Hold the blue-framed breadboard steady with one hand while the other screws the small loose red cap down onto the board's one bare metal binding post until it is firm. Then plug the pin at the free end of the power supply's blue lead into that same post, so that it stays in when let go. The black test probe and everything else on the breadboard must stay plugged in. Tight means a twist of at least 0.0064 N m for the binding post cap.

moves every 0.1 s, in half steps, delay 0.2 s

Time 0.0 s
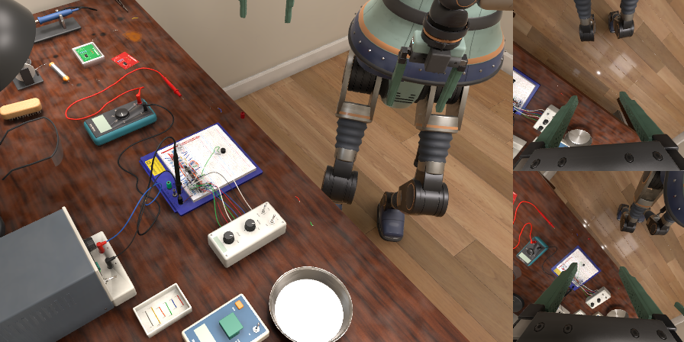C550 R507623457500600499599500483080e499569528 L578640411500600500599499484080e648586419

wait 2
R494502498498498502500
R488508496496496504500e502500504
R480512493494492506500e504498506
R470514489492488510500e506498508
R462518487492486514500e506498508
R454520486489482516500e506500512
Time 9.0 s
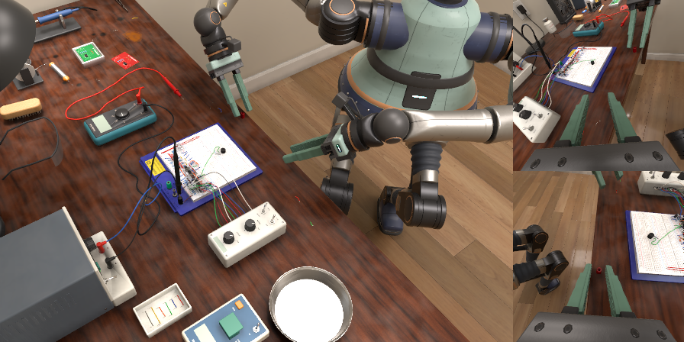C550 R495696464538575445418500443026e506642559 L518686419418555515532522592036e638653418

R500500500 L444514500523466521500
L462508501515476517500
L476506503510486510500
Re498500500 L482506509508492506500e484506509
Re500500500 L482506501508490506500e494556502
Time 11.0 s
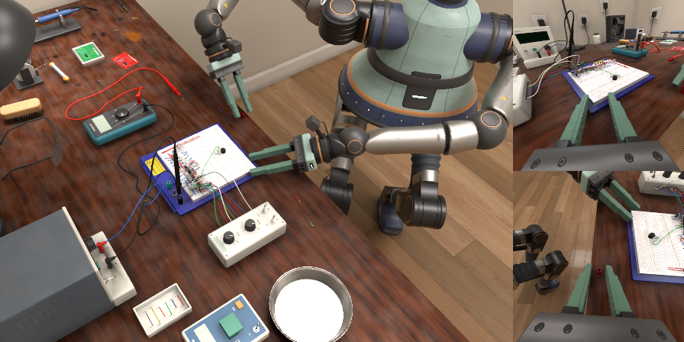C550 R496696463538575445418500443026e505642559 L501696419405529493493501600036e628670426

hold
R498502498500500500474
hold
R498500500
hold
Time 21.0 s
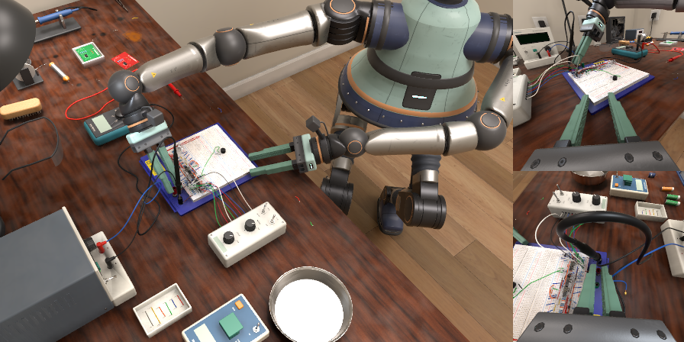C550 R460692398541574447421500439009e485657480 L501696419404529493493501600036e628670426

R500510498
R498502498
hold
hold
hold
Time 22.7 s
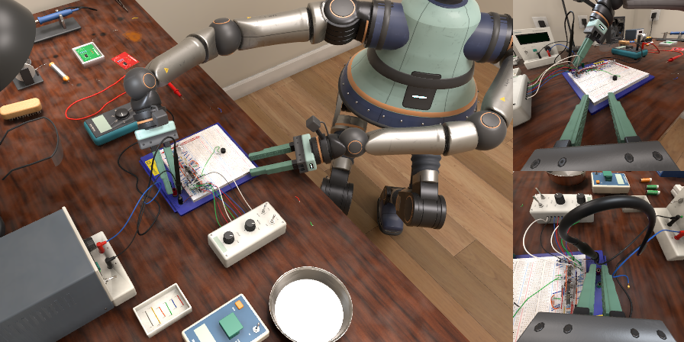C550 R460693398524574437407499463009e482659495 L501696419404529493493501600036e628670426

R500510500502532498500 L504530496
R500510500502532498500
R500510500502532498500
R500510500502532498500
R500510500502532498500
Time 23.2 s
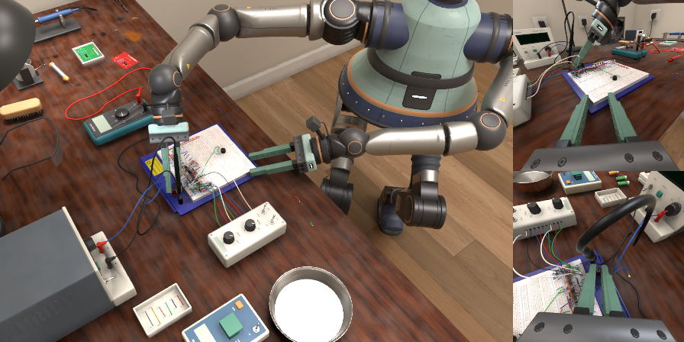C550 R459693398504574432400499493009e481656505 L501696419404529493493501600036e628670426

R500510500502532498500
R500510500502532498500
R502510500502520498500
R502510500502508498500
hold
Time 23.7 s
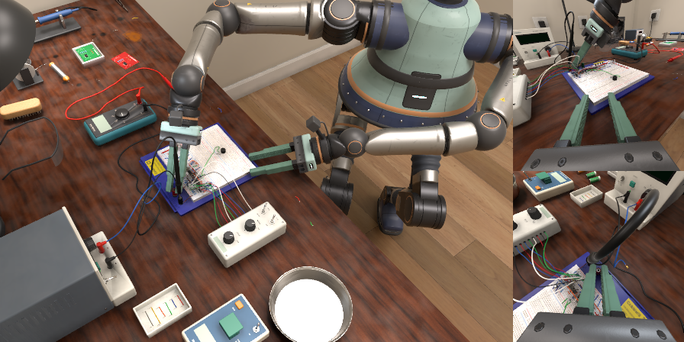C550 R459693398485573434402499521009e481655507 L501696419404529493493501600036e628670426

hold
R498504498500500500500
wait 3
R498504498500500500510
R498504498500500500509
hold
hold
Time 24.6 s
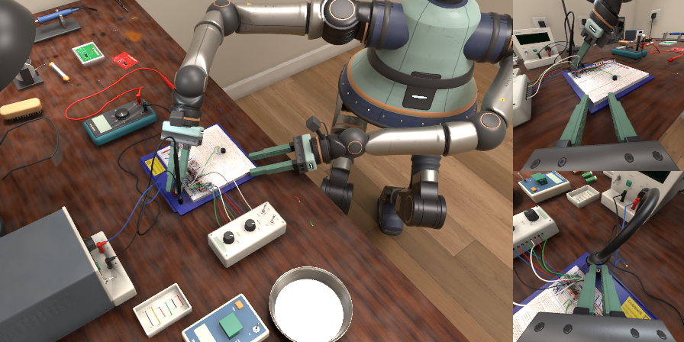C550 R459693398485573434402499522015e481655507 L501696419404529493493501600036e628670426

hold
R500506500504484496500
R502510502506458496500
R502508500504442498500
R502506498502438498500
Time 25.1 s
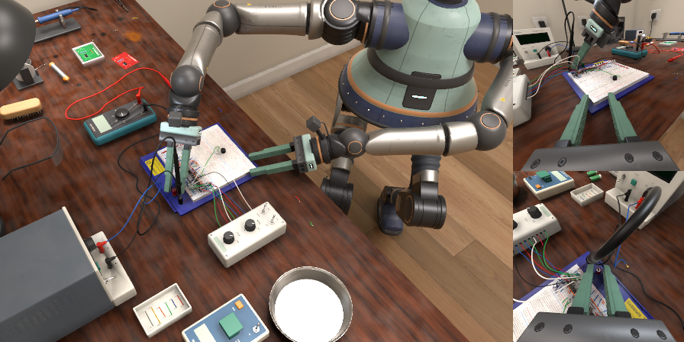C550 R459693398495575434400500508018e481656506 L501696419404529493493501600036e628670426

R502502498500438498500
R500504498500438500500
R500504498500444502500
R500504498500456500500
R496504502502464500500
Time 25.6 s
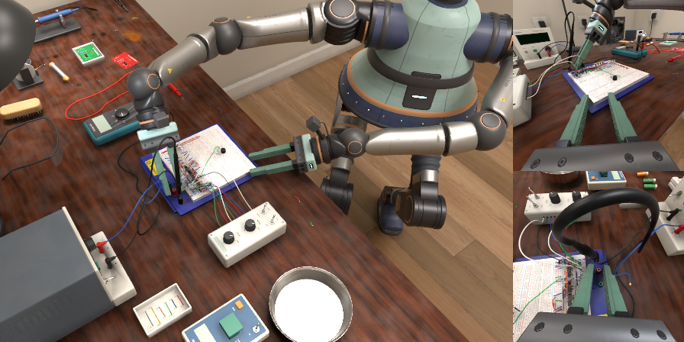C550 R460694398532575442412501453018e483660489 L501696419404528493493501600036e628670426

R496504502502470502500
R496504502502482502500
R496504502500494500500
hold
hold
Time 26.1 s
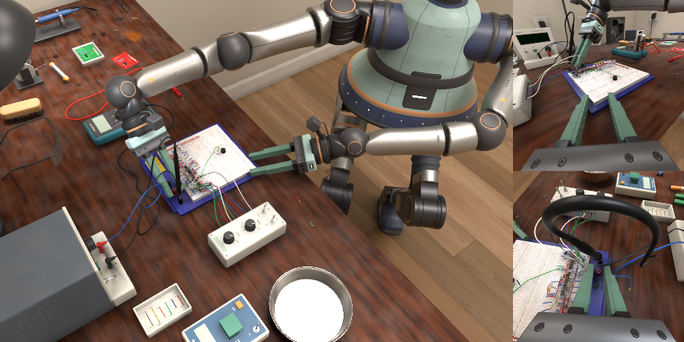C550 R461693398544575450425501434018e488656474 L501696419404528493493501600036e628670426

hold
R492502504502500500491
R490502504500502500500
R492502500500514500500
R494504500500528500500
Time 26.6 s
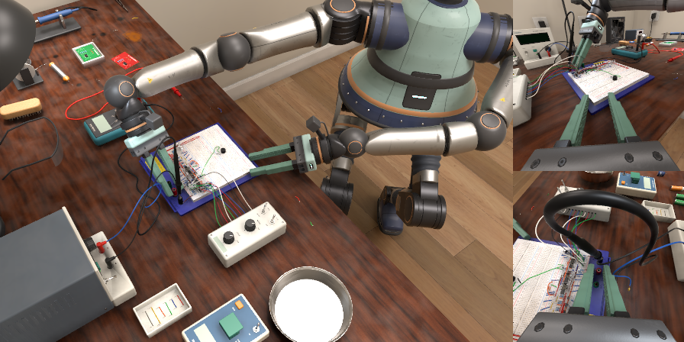C550 R460693398544575450424501435010e488656473 L501696419404528493493501600036e628670426

R496504500500534502500
R496504500500542500497
R496504500500548500500
R496504500500550500500
R496504500500550498500
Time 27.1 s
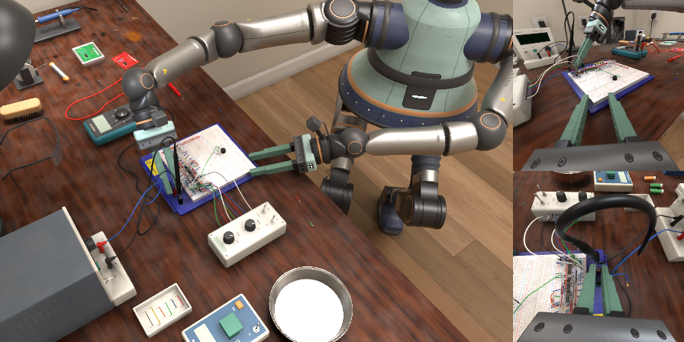C550 R459693398524575438407500463010e482659495 L501696419404528493493501600036e628670426

R496504500500550498500
R496504500500550500500
R496504500500550500500
R496504500500546498500
R498504500500528498500
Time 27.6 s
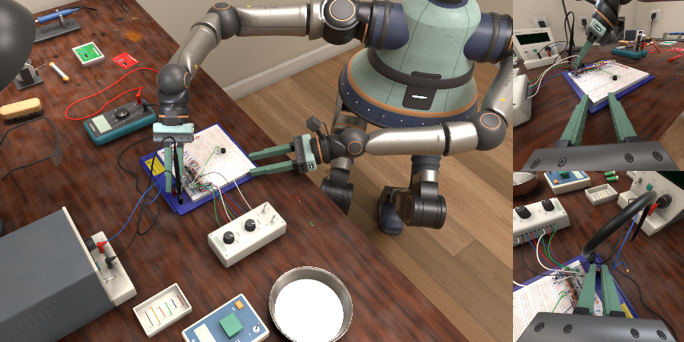C550 R459693398493575434400499509010e481656506 L501696419404529493493501600036e628670426

R498504500
hold
hold
R498504500500500498508
hold
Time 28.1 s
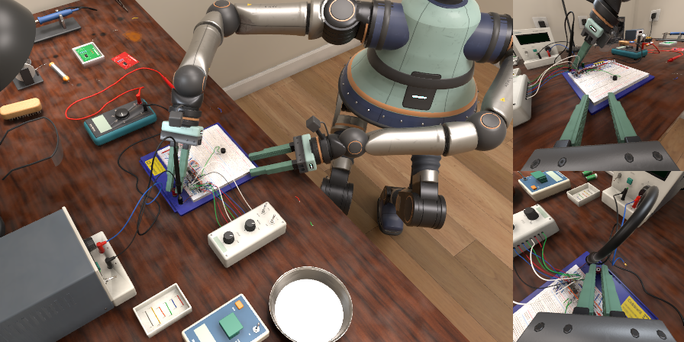C550 R459693398486574435402500521010e481656507 L501696419404529493493501600036e628670426

hold
hold
R500502498502486500500
R502502498502462500500
R502502496500446498500
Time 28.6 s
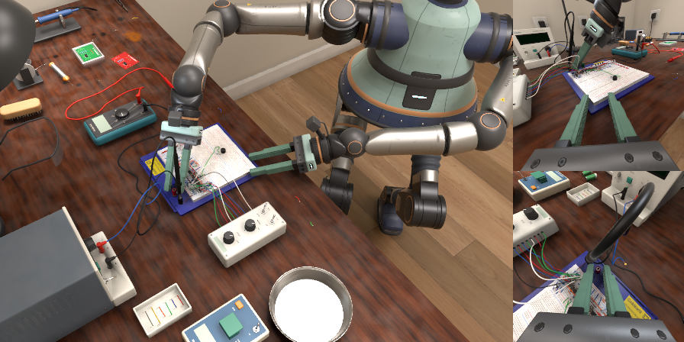C550 R459693398489575435402500517018e481656507 L501696419404529493493501600036e628670426

R500504496500440498500
R500504498500438500500
R500504498500438500500
R500502498500444500500
R500504498500454500500
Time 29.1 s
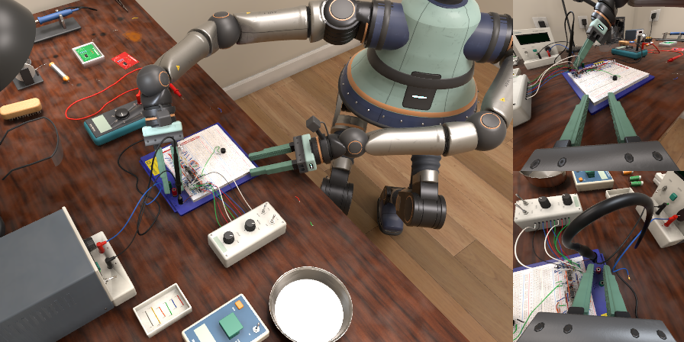C550 R459693398525575438407501464018e482660494 L501696419404529493493501600036e628670426

R498504500502462502500
R498504500502468502500
R498502500500482500500
R498504502500494500500
hold
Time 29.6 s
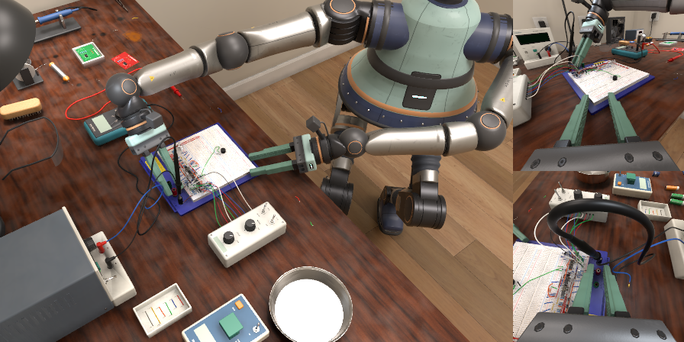C550 R460693398544574449424501435018e488657474 L501696419404528493493501600036e628670426

hold
hold
hold
R496504498
R496506498
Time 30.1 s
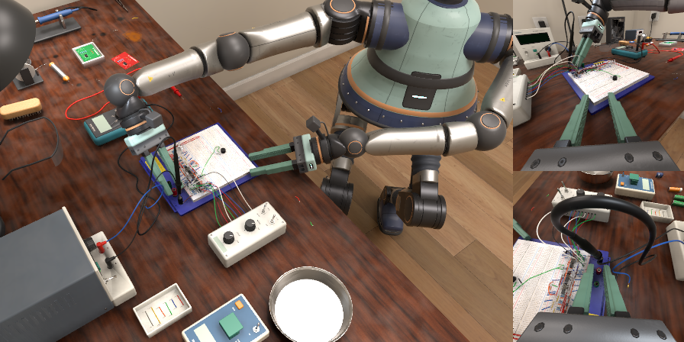C550 R460693398544575450424500435018e488657474 L501696419404528493493501600036e628670426

hold
hold
hold
R498502498500500500491
R498500498500502500500
R498502496500514500500
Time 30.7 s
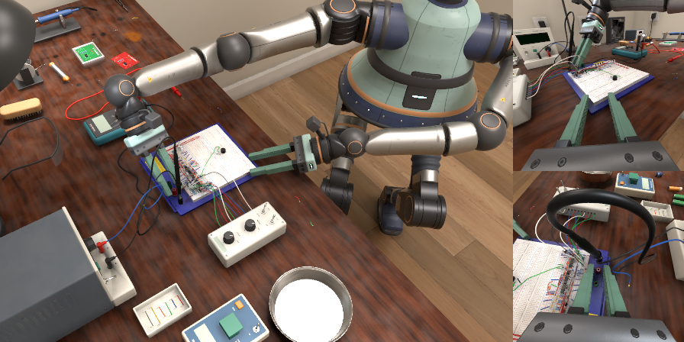C550 R460693398544575450424500435013e488657474 L501696419404528493493501600036e628670426

R498502496500528500500
R498502498500536500500
R498502498500540500500
R498502498500546498500
R498502498500548498500
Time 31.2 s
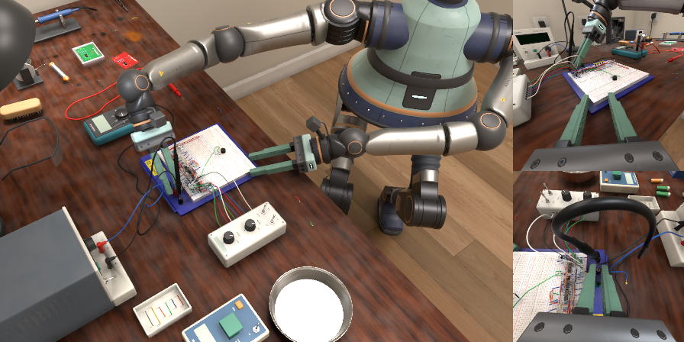C550 R460693398529575441410500456010e483660491 L501696419404528493493501600036e628670426

R498504498500548500500
R498504498500548500500
R498504500500550498500
R500504500500548498500
R500502498500542498500
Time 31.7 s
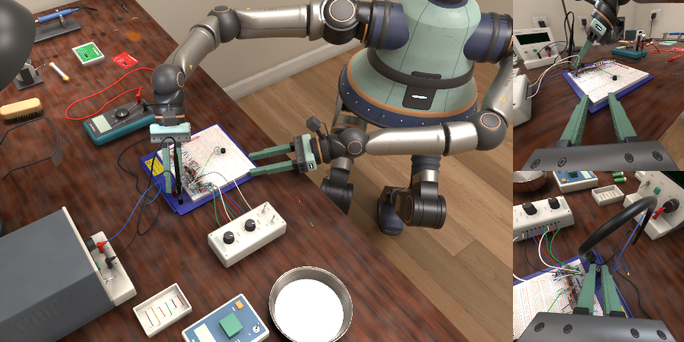C550 R459693398499575434400499501010e481657505 L501696419404529493493501600036e628670426

R500502498500526496500
hold
R500502498500500498500
hold
hold
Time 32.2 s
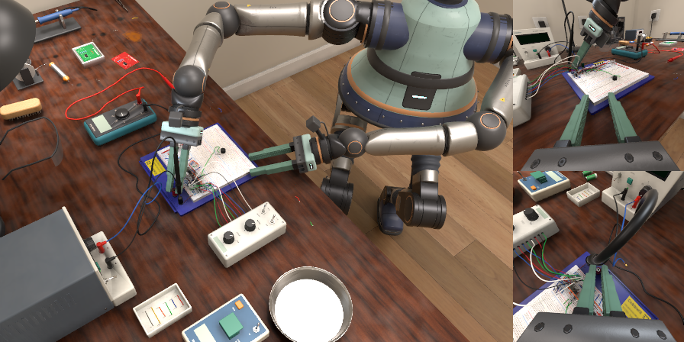C550 R459693398486575435402500522010e481656506 L501696419404529493493501600036e628670426

R500502498500500498508
hold
hold
R498504500500500500500
R498504500500494500500
R500504500500472500500
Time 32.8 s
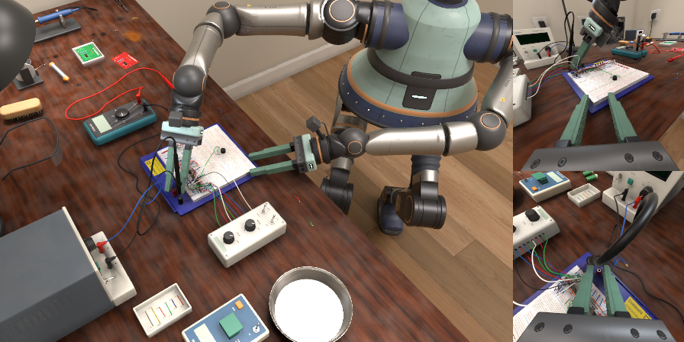C550 R459693398486575435402501521018e481656506 L501696419404528493493501600036e628670426

R500504500500450500500
R500504498500440498500
R500504498500438498500e502512454
R500504498500440500500
R500502500500442502500
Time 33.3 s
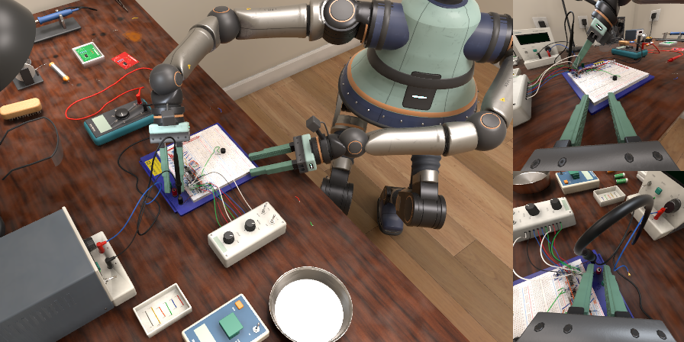C550 R460693398515574435402501479018e481658500 L501696419404529493493501600036e628670426

R502504500500450502500
R498502500502460500500
R496504500502464500500
R498504500500474500500
R500504500
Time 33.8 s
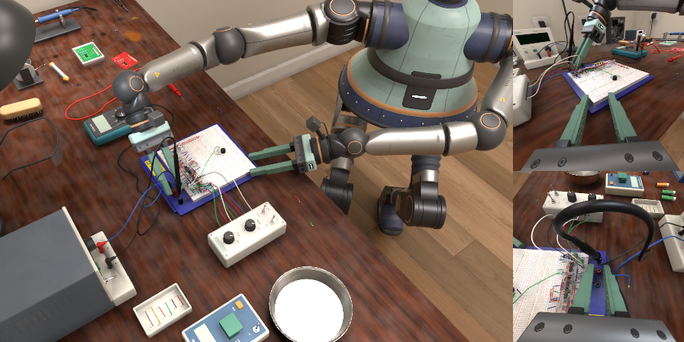C550 R460693398542574447421501438018e486658478 L501696419404528493493501600036e628670426

hold
hold
hold
hold
R496504498502500500491
R494506498502502502500
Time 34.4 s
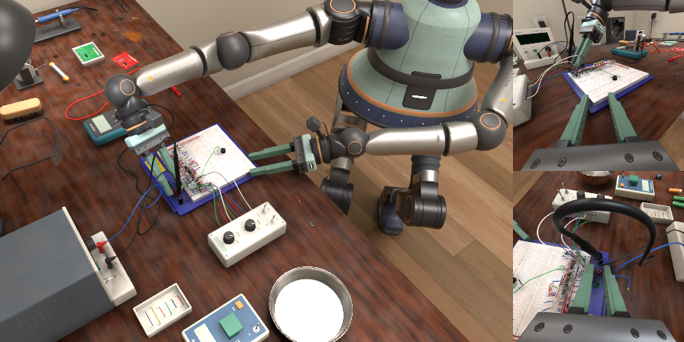C550 R461693398544574449424500435018e487657475 L501696419404528493493501600036e628670426

R494506496502514502500
R494506498500526500500
R496506498500534500500
R496506498500540500500
R496506500500546500500
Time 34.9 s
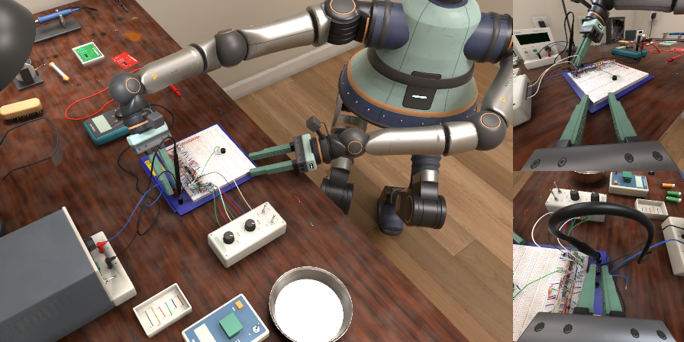C550 R460693398537575445416500445010e484660486 L501696419404529493493501600036e628670426

R496506500500550500500
R496506500500548498500
R498506500500548498500
R498506500502548498500
R498506500502548498500
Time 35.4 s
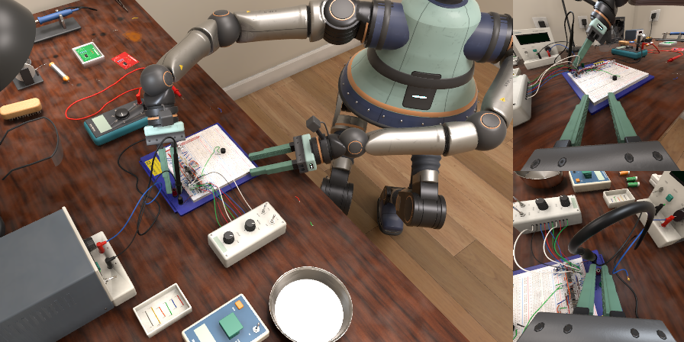C550 R459693397509574434401500486010e481657503 L501696419404528493493501600036e628670426

R498506500500544498500
R500506500500528498500
hold
hold
hold
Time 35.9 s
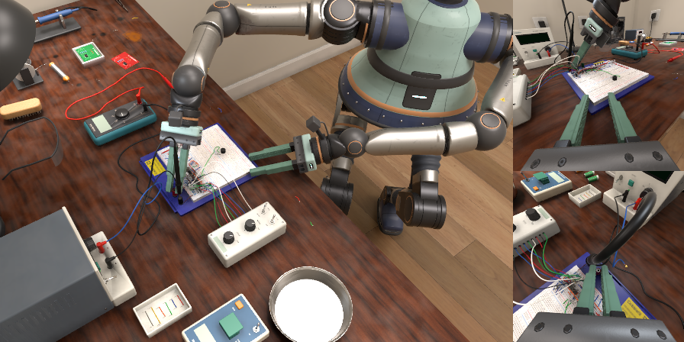C550 R459693398485574435402500522010e481656506 L501696419404529493493501600036e628670426

R498504498500500500500
hold
hold
hold
R498504498500500500509
hold
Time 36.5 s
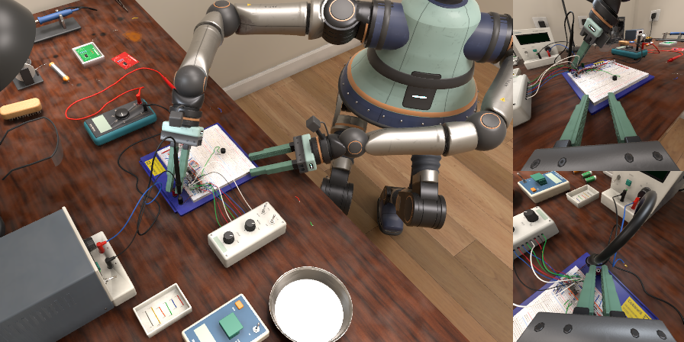C550 R459693398485574434403500522010e481656506 L501696419404529493493501600036e628670426

hold
R498502500
R498502500502490498500
R502504500504464498500
R504506500504446498500
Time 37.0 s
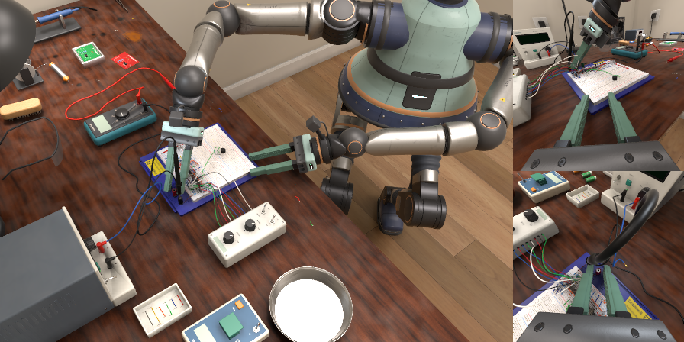C550 R459693398487574434402500519019e481656506 L501696419404529493493501600036e628670426

R502504500502438498500
R500502498500438500500
R500502498500438500500
R500504500500442500500
R500504500500452500500
